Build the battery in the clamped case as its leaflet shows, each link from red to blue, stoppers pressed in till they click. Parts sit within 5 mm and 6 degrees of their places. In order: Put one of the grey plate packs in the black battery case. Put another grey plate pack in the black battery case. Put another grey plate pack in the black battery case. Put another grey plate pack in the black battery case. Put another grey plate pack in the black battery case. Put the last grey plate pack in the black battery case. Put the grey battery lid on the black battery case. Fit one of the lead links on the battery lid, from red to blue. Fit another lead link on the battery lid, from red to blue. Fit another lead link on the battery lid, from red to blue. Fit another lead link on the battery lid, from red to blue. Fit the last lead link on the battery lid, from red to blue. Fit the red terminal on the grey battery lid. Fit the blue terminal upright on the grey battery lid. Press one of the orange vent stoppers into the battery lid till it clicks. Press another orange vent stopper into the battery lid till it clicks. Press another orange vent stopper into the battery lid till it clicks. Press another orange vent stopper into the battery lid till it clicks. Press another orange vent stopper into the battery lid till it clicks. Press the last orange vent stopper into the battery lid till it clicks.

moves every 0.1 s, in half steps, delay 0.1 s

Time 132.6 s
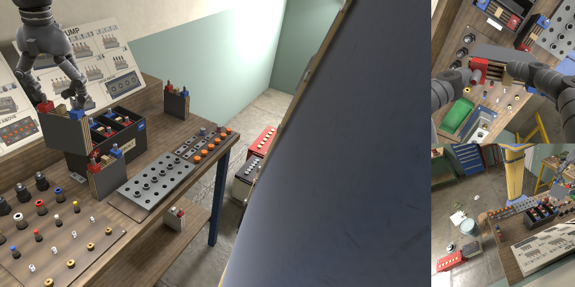C537 R409594419498600501600502490063t500452676i515512672m485562678e494474473

R507484604501536499500e547508529
R507490590500532500500e538512524
R506502576501526501500e531514520
R505512554503518500500e513520512
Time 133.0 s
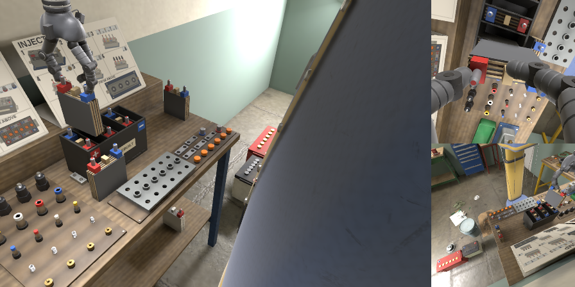C537 R410594441499600501594501466063t500452676i515512672m485562678e505475480

R503518532503512500500e506520508
R502518513500506500500e499520504
R502516504e496516502
R501506499e494514500
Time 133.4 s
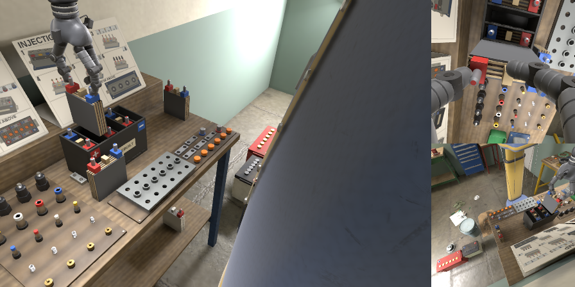C537 R411600448499600502591501459063t500452676i515512672m485562678e507479482

R501498496e497508500
R501492496e496506499
R503490497e496506499
Re500502500
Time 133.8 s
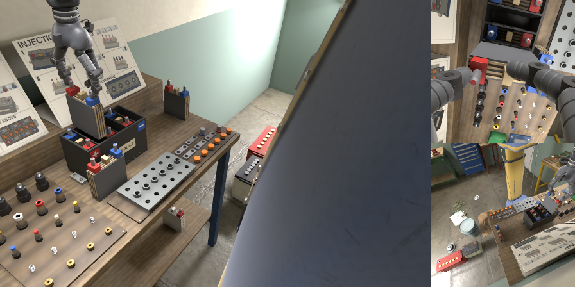C537 R411602448499600502591502459063t500452676i515512672m485562678e507480483

hold
hold
hold
hold
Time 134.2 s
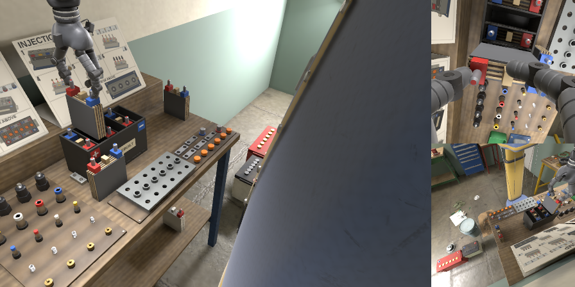C537 R411602448499600502591502459063t500452676i515512672m485562678e507480483

R501488496
R501486496
hold
hold
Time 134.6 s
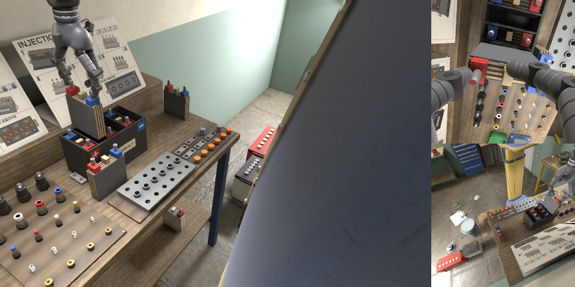C537 R411602448499600502591502459063t500452676i515512672m485562678e507480483

hold
hold
hold
hold
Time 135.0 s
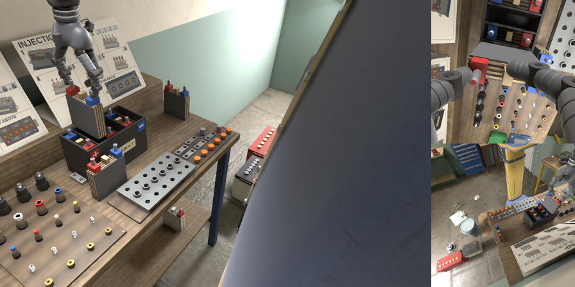C537 R411602448499600502591502459063t500452676i515512672m485562678e507480483

R501492496500502500500
R503496494
R503498494
R503498494
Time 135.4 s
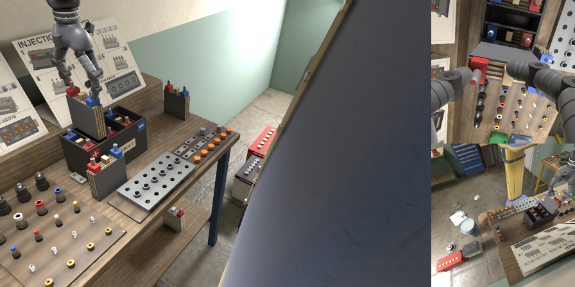C537 R411602448499600502591502459063t500452676i515512672m485562678e507480483

R500496494
R501496496
R501496496
R503498494
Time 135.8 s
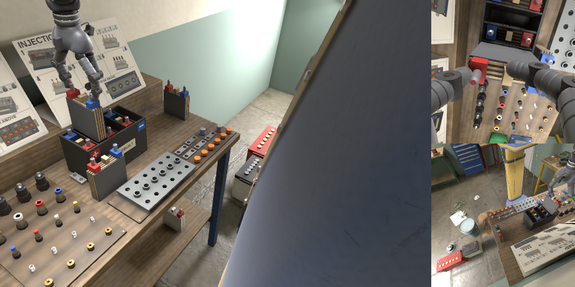C537 R411604447499600502591502459063t500452676i515512672m485562678e507481483

R503496494
R505496494
R504496496
R503498497
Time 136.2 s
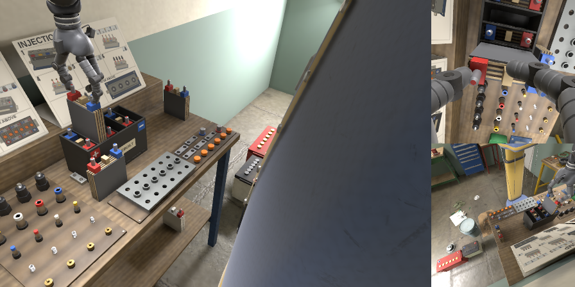C537 R411605447499600502591502458063t500452676i515512672m485562678e507482483

hold
hold
hold
R503494494
R501488496
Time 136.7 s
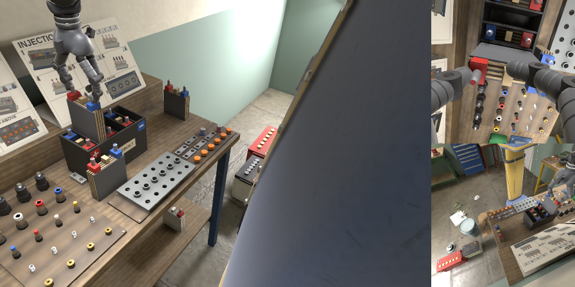C537 R411606447499600502591502458063t500452676i515512672m485562678e506483483

R501484496
R500480497
R500476497
R500478497
hold
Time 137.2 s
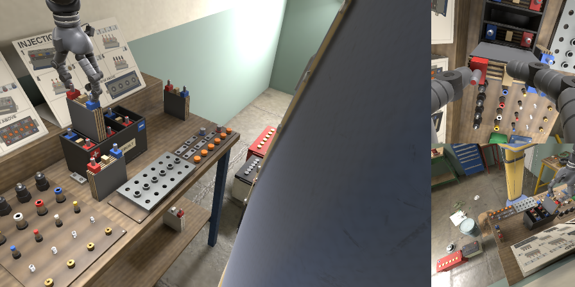C537 R411604447499600502591502459063t500452676i515512672m485562678e507482483

R503488497
hold
hold
R501488496
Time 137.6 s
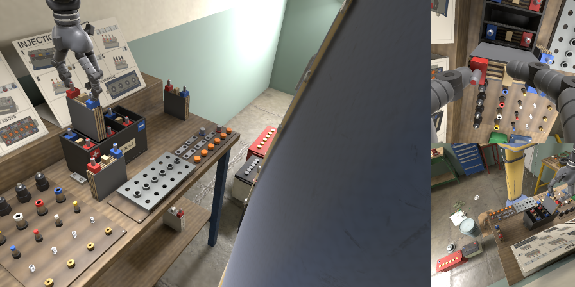C537 R411603447499600502591502459063t500452676i515512672m485562678e507481483

hold
hold
hold
R500490497
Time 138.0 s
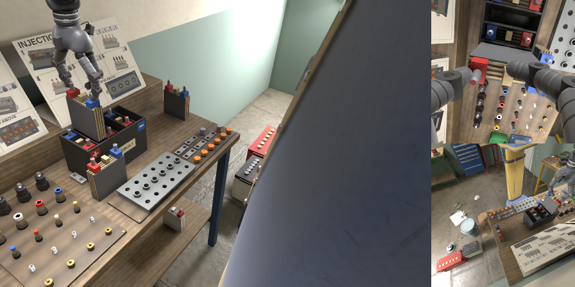C537 R411603447499600502591502459063t500452676i515512672m485562678e507481483

R500492497501500501500
hold
hold
R501490496
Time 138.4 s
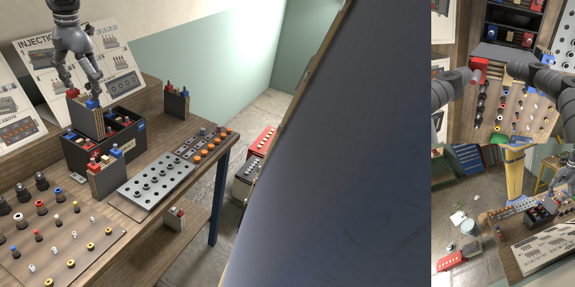C537 R411604447498600503591503459063t500452676i515512672m485562678e507482483

R501494496
R503498494e497504500
R505498494e497506500
R505496494e501502501
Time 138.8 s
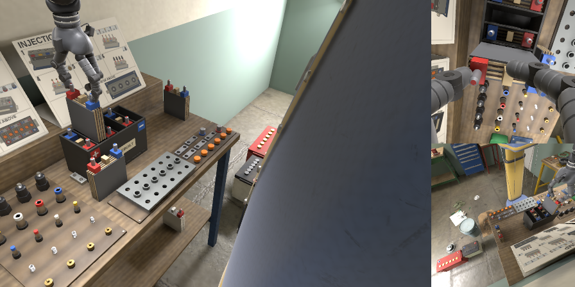C537 R411605447498600503591503459063t500452676i515512672m485562678e506482483

R504496496e497508500
R500496497e497508500
Re496506499
hold
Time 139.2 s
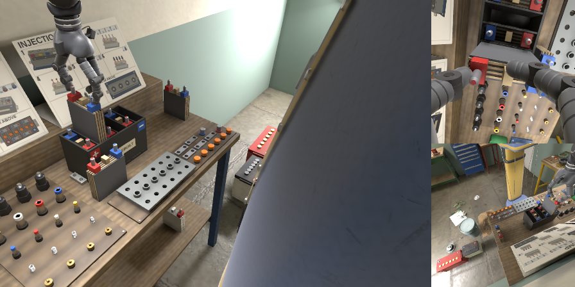C537 R411606447498600503591503459063t500452676i515512672m485562678e506483483

hold
hold
R503498497497500500500
R503508497
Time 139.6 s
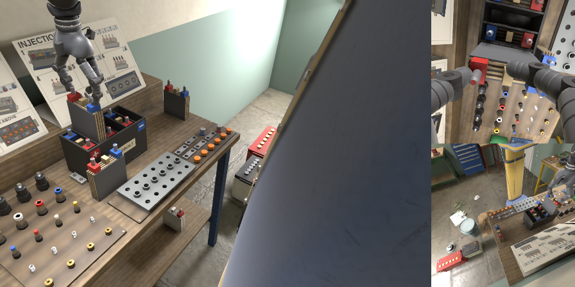C537 R411607447498600503591503459063t500452676i515512672m485562678e506483483

R501526499
R500542497e480532495
R500560497500500497500e476540494
R499568499499500499500e476546494
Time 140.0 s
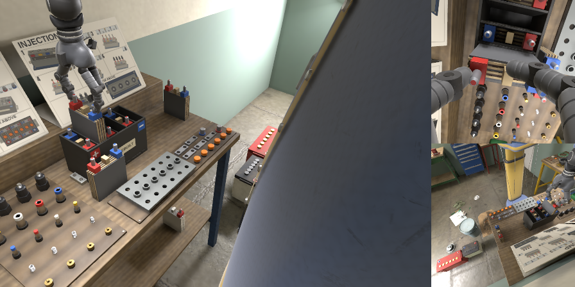C537 R411615447499600502591502459063t500452676i515512672m485562678e505487483

R501574499e480548495
R503570500497500500500e484546496
R503560500e486544495
R501548499499500499500e486538495
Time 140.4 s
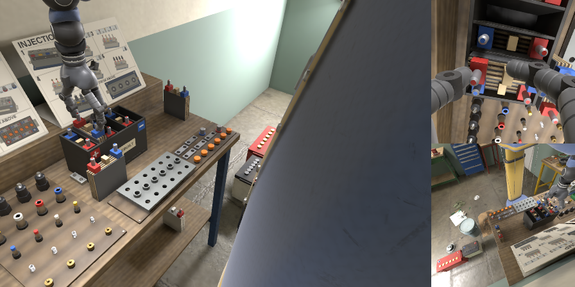C537 R410632448500600500591500459063t500452676i515512672m485562678e501496482

R501532496
R501514496
R503504497
R503498497t500530493i500501500
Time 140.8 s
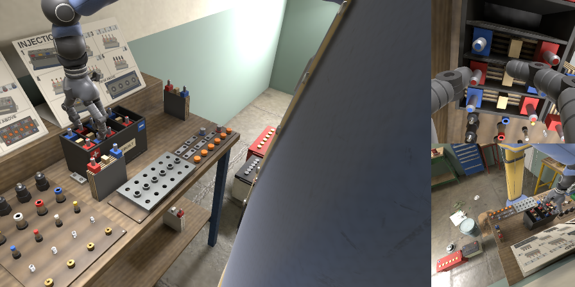C537 R410640448501600500591499458063t500452676i515512672m485562678e498501481

hold
hold
R500490497
hold
hold
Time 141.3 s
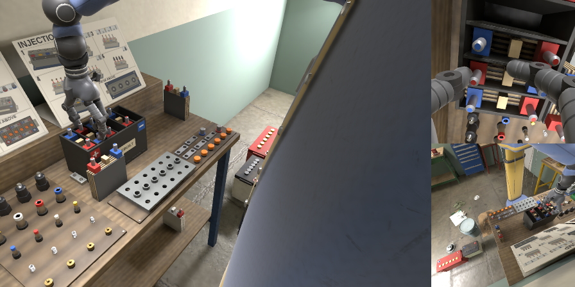C537 R410639448501600500591499459064t500452676i515513672m485562678e498502481

hold
R503488497
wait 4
R501498496t500516498m500478499
R501502496t500501500m500500501
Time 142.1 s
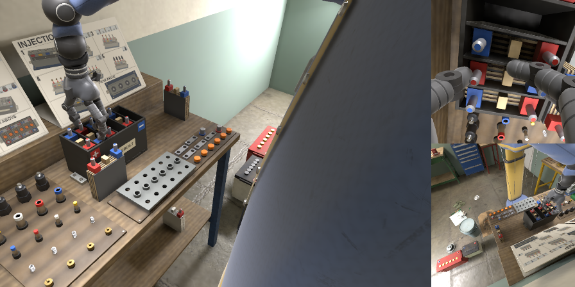C537 R410639448501600500591499459064t500452676i515513672m485562678e499501481

R501502496t500498500i500502500m500501500
Rt500497500i500503500m500502500
Rt500497500i500504501m500503500
R503502497t500492500i500515503m500507500
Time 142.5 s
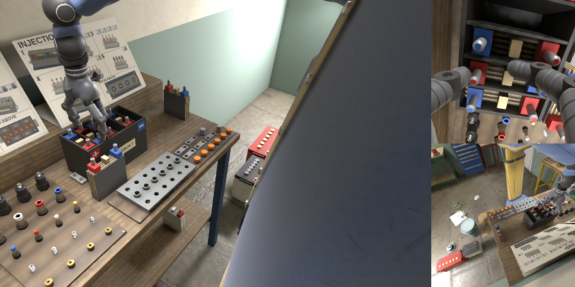C537 R410640448500600500591500458068t500450676i515515672m485565678e498502481

Rt500482500i500534505m500515500
Rt500479500i500542505m500516500
Rt500487500i500532503m500508500
Rt500499500i500526501m500499500
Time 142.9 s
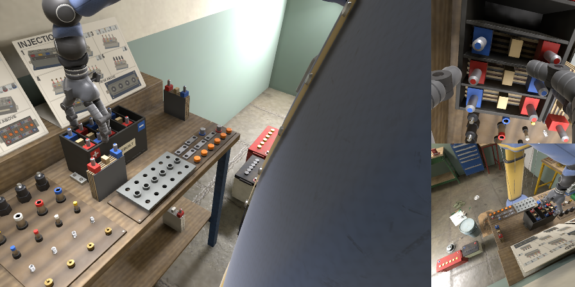C537 R409640448500600500591500458103t500434676i515541677m485579678e498502481

Rt500505501i500522500m500494500
Ri500518499m500493500
Rt500502500i500512499m500493500
R504498498i500501500m500498500
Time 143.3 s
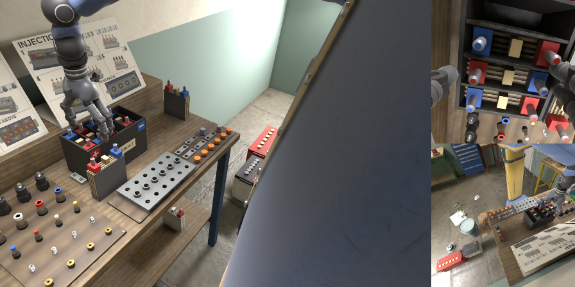C537 R410640448501600500591499459115t500434677i515566678m485576678e498502481

R504488498i500498500m500492500
R504474496501502501500t500507501i500493501m500493501
R505460491501508501500t500521500i500482501m500483502
R511452485500520500500t500534497i500472499m500475501
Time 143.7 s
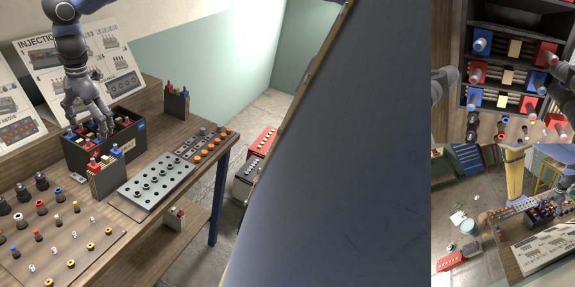C537 R410638448501600500591500458108t500436677i515565678m485568679e499501481

R517456478500534500500t500491499i500503499m500503499
R523468469500548500500t500480500i500514499m500508498
R528482463501558499500e509510505
R528490461501562499500e510508507
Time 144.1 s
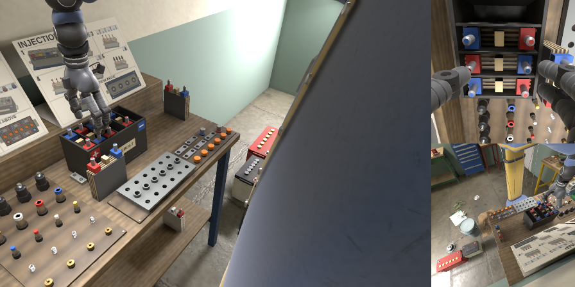C537 R413630444500600500579500439094t500442677i515556679m485560679e503499483

R529494459499562499500e509514505
R531494460499562499500e510516507
R529494462500562500500
R529500462500562500500
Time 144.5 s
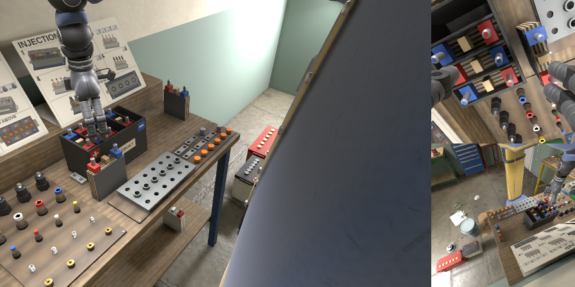C537 R419628437500600500544500410106t500435677i515563678m485563678e505500485

R529504462500562500500
R528506463501562499500
R525510464501562499500
R525516466500562500500
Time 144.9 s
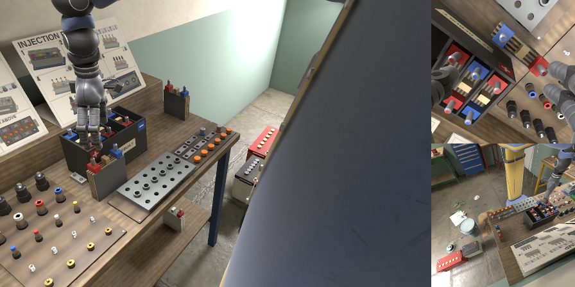C537 R425629429500600500500500400106t500435677i515563678m485564678e507505486

R521516471500554500500e503518503
R516514479500542500500
R509508487500524500500
R504502493500510500500
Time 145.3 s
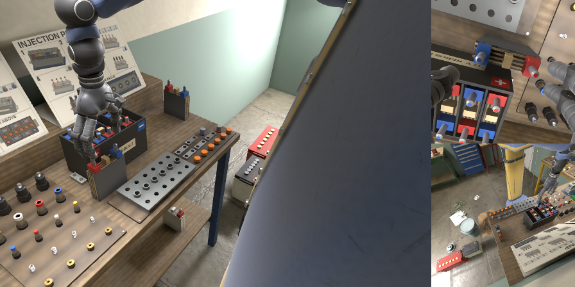C537 R429633424500600500462500407106t500435677i515563678m485564678e507509486

hold
hold
R501496499
hold
hold
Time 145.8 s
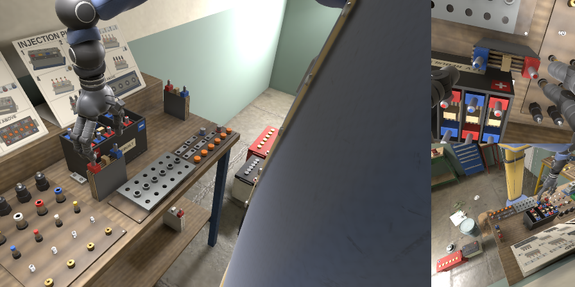C537 R429634424500600500458500409106t500435677i515563678m485564678e507510486

hold
R501498499
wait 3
R505504491
R507512487
R507526487500502500500
